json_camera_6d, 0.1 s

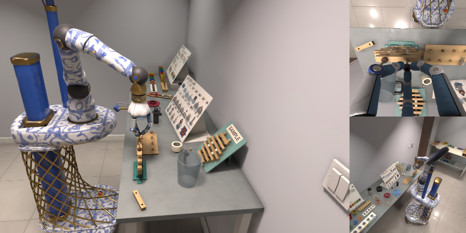R -154 68 990, -6 90 44, 36 -39 85, 13, tips 0 -16 144, 12 8 144, -12 7 144. Base. Camera 701, 5 -89 -45
{"arm": {"position": [-0.154, 0.068, 0.990], "rotation": [-0.930, -0.208, 0.302, 0.362, -0.390, 0.847], "gripper": 0.013, "thumb": [0.000, -0.016, 0.144], "index": [0.012, 0.008, 0.144], "middle": [-0.012, 0.007, 0.144]}, "base": [0.000, 0.000, 0.000]}

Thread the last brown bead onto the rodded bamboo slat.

{"arm": {"position": [-0.154, 0.079, 0.995], "rotation": [-0.930, -0.208, 0.302, 0.362, -0.390, 0.847], "gripper": 0.000, "thumb": [0.000, -0.011, 0.142], "index": [0.006, 0.004, 0.141], "middle": [-0.008, 0.003, 0.142]}, "base": [0.000, 0.000, 0.000]}
